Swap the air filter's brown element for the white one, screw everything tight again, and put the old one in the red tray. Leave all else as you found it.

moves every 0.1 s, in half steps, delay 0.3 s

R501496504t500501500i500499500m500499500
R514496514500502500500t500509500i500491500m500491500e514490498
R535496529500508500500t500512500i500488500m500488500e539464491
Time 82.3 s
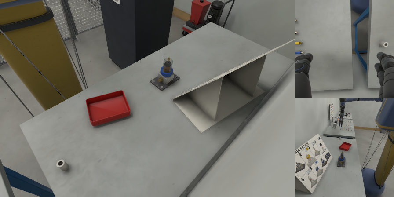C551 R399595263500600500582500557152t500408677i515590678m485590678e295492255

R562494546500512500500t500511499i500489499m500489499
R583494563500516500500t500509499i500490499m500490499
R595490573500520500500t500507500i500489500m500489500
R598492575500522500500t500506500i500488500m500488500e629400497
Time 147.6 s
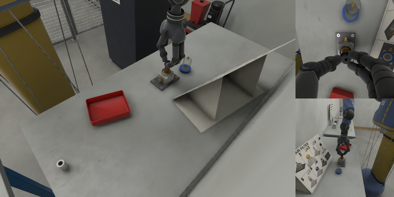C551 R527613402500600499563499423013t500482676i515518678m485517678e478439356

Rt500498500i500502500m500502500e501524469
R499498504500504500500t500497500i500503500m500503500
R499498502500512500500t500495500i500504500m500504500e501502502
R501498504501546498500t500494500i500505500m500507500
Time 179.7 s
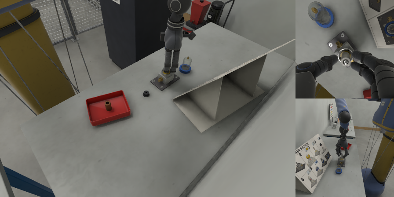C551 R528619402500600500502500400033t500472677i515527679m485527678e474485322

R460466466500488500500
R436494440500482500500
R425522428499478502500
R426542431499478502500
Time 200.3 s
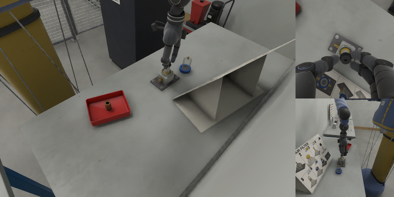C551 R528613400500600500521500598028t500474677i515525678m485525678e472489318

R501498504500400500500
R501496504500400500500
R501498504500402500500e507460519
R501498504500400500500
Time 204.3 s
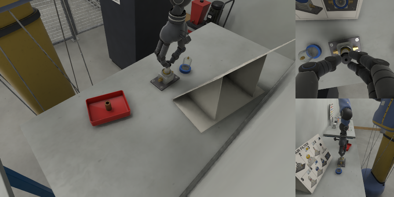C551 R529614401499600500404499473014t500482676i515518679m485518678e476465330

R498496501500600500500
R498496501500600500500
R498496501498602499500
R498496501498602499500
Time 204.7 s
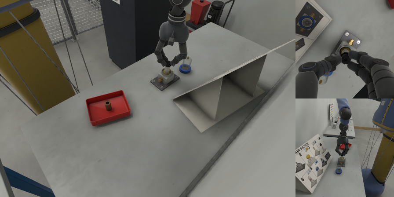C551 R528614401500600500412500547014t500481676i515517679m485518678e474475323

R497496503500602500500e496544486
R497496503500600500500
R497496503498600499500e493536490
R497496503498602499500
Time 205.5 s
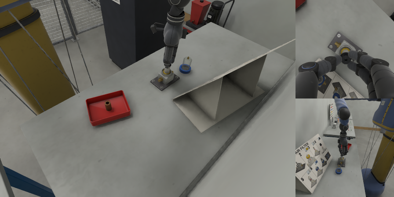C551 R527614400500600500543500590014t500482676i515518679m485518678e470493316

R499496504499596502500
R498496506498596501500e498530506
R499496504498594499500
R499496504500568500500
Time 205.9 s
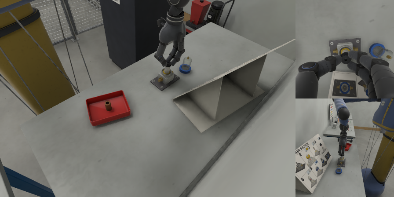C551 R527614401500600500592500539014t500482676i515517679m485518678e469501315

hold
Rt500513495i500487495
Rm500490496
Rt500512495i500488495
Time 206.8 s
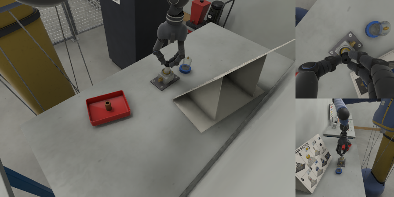C551 R527614401500600500600500493015t500481677i515518679m485518678e469503315

R499498502500494500500t500494500i500507500m500505500
R499498502500468500500t500496500i500505499m500504500
R499498502498432499500t500497500
R499498502498410499500
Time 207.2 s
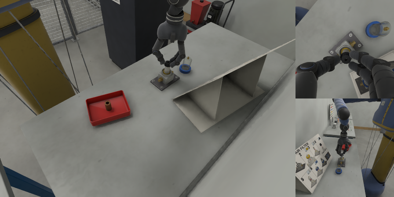C551 R527614401500600500600500495023t500477677i515522679m485522678e469501315

R499498502500404500500m500501500
R499498502500400500500
R502496501500400500500e509466511
R501498502499400502500
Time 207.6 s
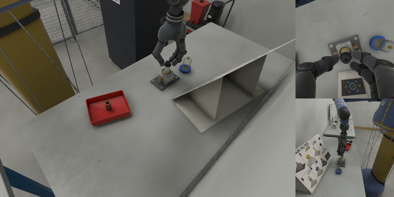C551 R527614400500600500585500553029t500474677i515525678m485525678e470496316

R501498502500400500500
R501498502500400500500
R501496502500400500500e510456515
R501496502500402500500
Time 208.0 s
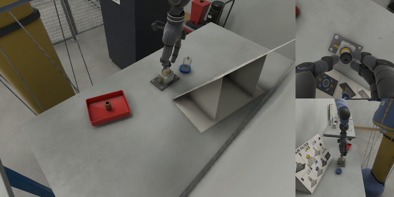C551 R527614400500600500525500597029t500474677i515525678m485525678e472488318

R501498504500402500500
R501498504500400500500e508460521
R501496504500400500500
R501498504500402500500
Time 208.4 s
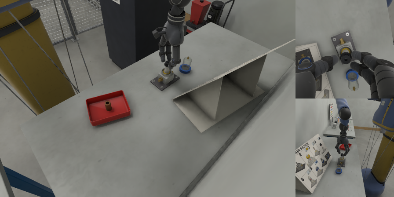C551 R528614401500600500453500588029t500474677i515525678m485525678e474479321

R501498504500400500500e508456529
R501496504500398500500
R498496506500398500500
R498498506502396501500e507458533
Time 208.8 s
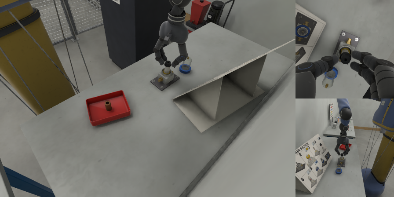C551 R528614401500600499405500531029t500474677i515525678m485525678e475469327

R498498506502396501500
R496498505500394500500
R497498503500396500500
R496496505500396500500e504456545
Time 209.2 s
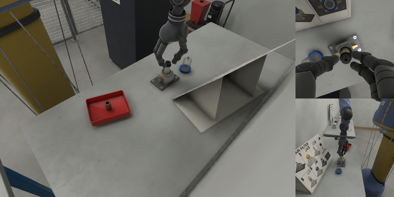C551 R528614402500600500411499455029t500474677i515525678m485525678e477458335

R497496503502396501500
R495498503502394501500
R496498501500392500500e501460552
R496498501500392500500
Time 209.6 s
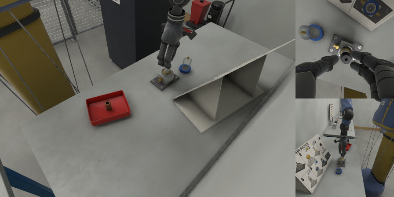C551 R528614402500600499469499405029t500474677i515526678m485525678e478449344

R496496501500392500500
R498496499502428501500e500476537
R498498499502472501500
R500498500
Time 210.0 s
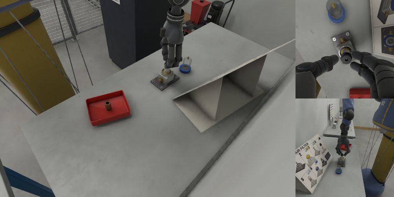C551 R527614402500600499549499413029t500474677i515526678m485525678e478439357

hold
hold
hold
Rt500505500i500495500m500495500e501512488
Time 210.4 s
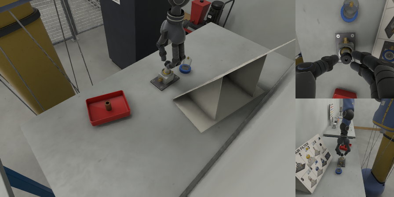C551 R527614402500600500559500419029t500474677i515526678m485525678e477438359

Re502516480
R498498501500502500500t500505500i500495500m500495500e503520476
Rt500505500i500495500m500495500e502518478
R498498501498502499500t500505500i500495500m500499500
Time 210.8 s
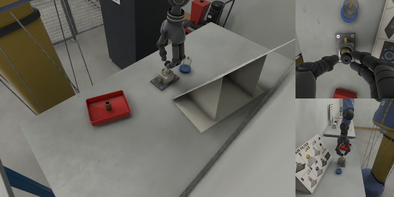C551 R527614402500600500559500419023t500477677i515522678m485522678e477439357

R498498501498504499500t500505500i500495500e501498511
Rt500504499i500498499m500496499e501498511
R499498504500510500500t500511495i500492497m500490497
R499498502500548500500t500514493i500488495m500487495
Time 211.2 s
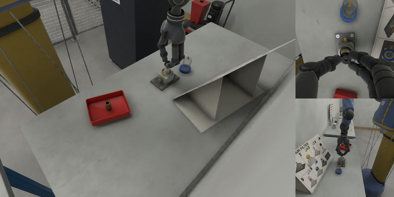C551 R527614402500600500557500418016t500481677i515519679m485520678e478440355

R501498502500586500500
R502498501500604500500t500515493i500486494m500486495e501546446
R502498501500606500500t500518492i500484494m500484494
R501498502500606500500t500519491i500484493
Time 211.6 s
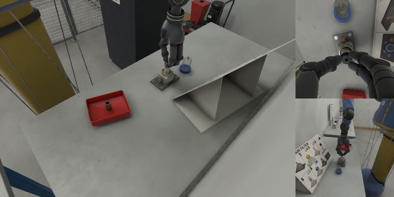C551 R528614402500600499526499404014t500483676i515519678m485519678e478444350

R499498502500606500500
R499498502501604498500e496548455
R499498502501604498500
R499498502500604500500
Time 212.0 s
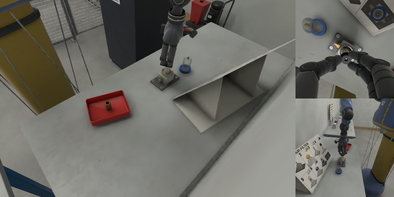C551 R528614402499600500449499414013t500483676i515518678m485518678e477454339

R500498500500604500500
R498496499500606500500e494548465
R498496501501604498500
R498496501499604498500
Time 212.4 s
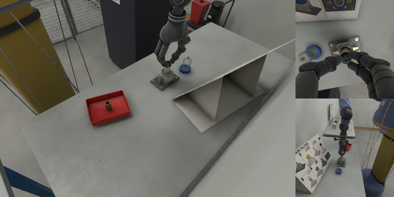C551 R529614401499600500403499476013t500483676i515518678m485518678e476464330

R498496501498602499500
R498496501500600500500e493548479
R495496503500600500500
R495496503498600499500e494544484
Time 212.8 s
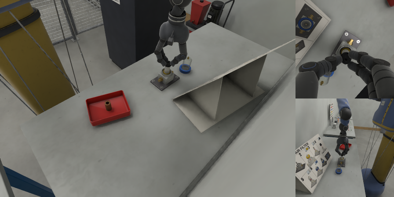C551 R528614401500600500414500551013t500483676i515518678m485518678e474475324

R495496503498600499500
R497496503498598499500e495540490
R497496503498600499500
R496496505498600499500
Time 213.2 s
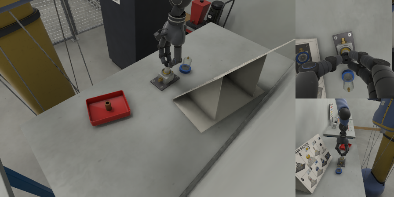C551 R528614400500600500473500596013t500483676i515518678m485518678e472484319

R497496503500600500500e493538490
R497496503500600500500
R496496505498600501500
R498496506498596501500e499534504
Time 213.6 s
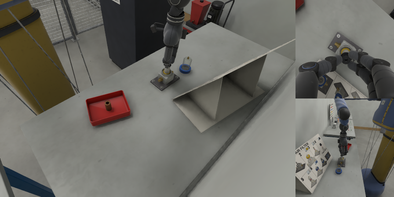C551 R527614400500600500546500589013t500483676i515518678m485518678e470493316

R499496504500584500500
R499496502500548500500
hold
hold
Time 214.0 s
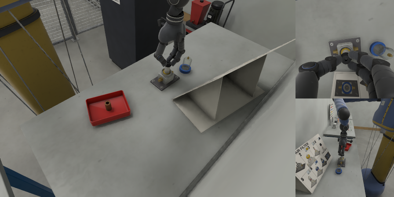C551 R527614401500600500592500539013t500483676i515518678m485519678e469500315

R502496501498502501500t500517493i500486495m500484494
Rt500508497i500494498m500493498
Rt500499500i500501500m500501500
Rt500498500i500502500m500502500
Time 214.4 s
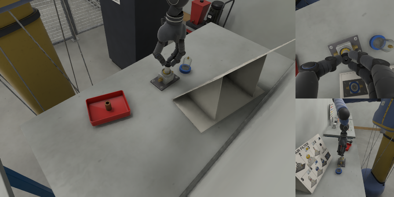C551 R527614401500600500595500532013t500482676i515517678m485519678e469501315

Rt500497500i500503500m500504500
R499498502t500497500i500504500m500505500
Rt500495500i500506500
Rt500495500i500506500
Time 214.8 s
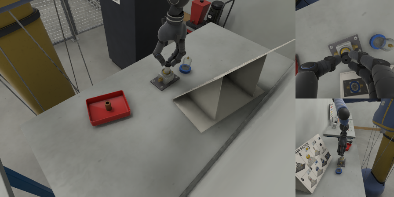C551 R527614401500600500595500531018t500479676i515519678m485521678e469501315

Ri500503500
hold
hold
hold
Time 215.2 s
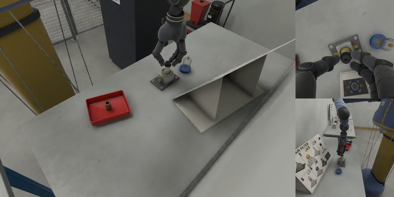C551 R527614401500600500595500531029t500474676i515525678m485525679e469501315

R499476502500496500500t500494500i500505500m500506499e506462502
R501458504500488500500t500486500i500513500m500514499e508432502
R511456513500460500500m500513500e511432513
R521468521500428500500e517452528
R534482527500412500500
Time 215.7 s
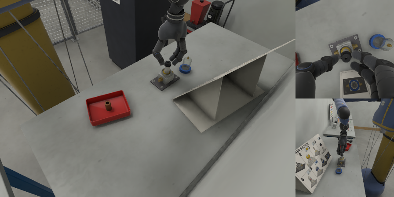C551 R527610400500600500594500535039t500468677i515530678m485530678e470493315

R538492528500406500500
R541494531500406500500e524460555
R540498528500404500500e523460557
R539500530500404500500e521466556
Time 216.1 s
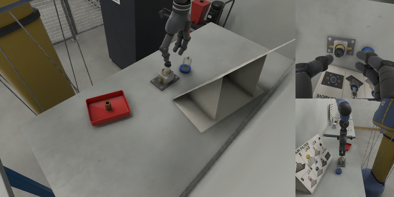C551 R534605405500600500556500583056t500460676i515538678m485538678e474484323

R537504530501406498500e520472560
R537504530501408498500e517484555
R534504526501414498500e515494550
R531508523501420498500
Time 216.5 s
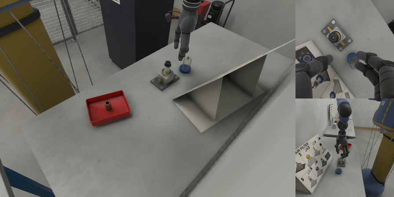C551 R543606411499600500487500599056t500460676i515538678m485538678e479475336

R533510524501418498500
R534516526500410500500
R529516523501418498500e512500553
R518516516501436498500e507526521
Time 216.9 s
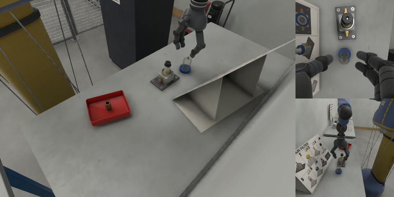C551 R550608416499600500430500572056t500460676i515538678m485538678e482472348

R507512506501462498500e503532505
Re501520498
hold
hold
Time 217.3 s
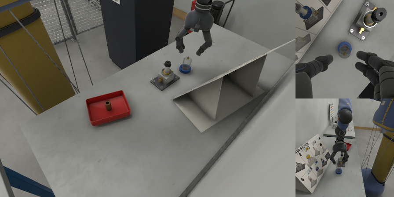C551 R555612420499600500405499531056t500460676i515538678m485538678e484475355

hold
hold
R499522502
R499546502
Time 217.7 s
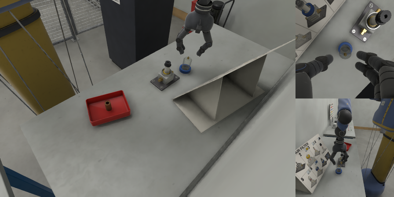C551 R555612420500600500405500531056t500460676i515538678m485538678e484475354

R499560502e503576503
R501558498e502578501
R498546499
R498528501
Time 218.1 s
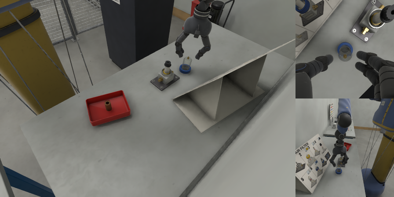C551 R556620420500600500405500531056t500460676i515538678m485538678e484483355

R498512501
hold
hold
hold
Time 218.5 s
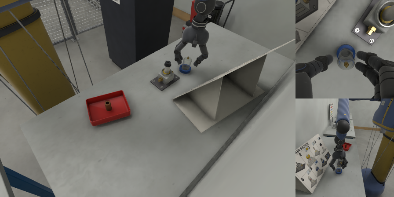C551 R556628420500600500405500531056t500460676i515538678m485538678e484491355

hold
R498496499
R496496499
hold
R498498499
hold
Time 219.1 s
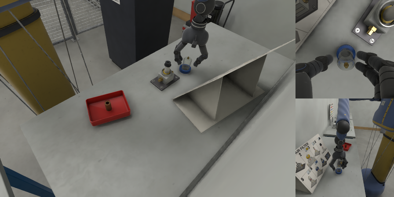C551 R556628420500600500405500531056t500460676i515538678m485538678e484490355

hold
Rt500505500i500495500m500495500
hold
Rt500505500i500495500m500495500
Rt500505500i500495500m500495500
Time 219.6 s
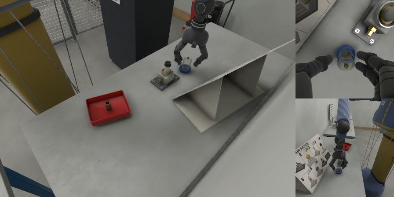C551 R555628419500600500405500531055t500461676i515538678m485538678e484490355

Rt500505500i500495500m500495500
Rt500505500i500495500m500495500
Rt500505500i500495500m500495500
Rt500505500i500495500m500495500
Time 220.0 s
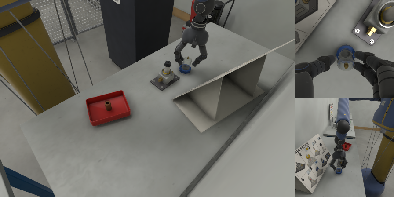C551 R555628419500600500405500531041t500467676i515531678m485531678e484490355

Rt500505500i500495500m500495500
Rt500501500i500499500m500499500
Rt500506498i500496498m500495498
Rt500512496i500491497m500491497
Rt500516494i500488496m500488496
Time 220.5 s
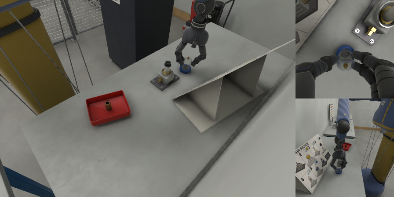C551 R555628419500600500405500531033t500472677i515527678m485527678e484490355

hold
R498484501500498500500t500515495i500488497m500487496
R498464501500494500500
R496444499500472500500
R492434498500438500500
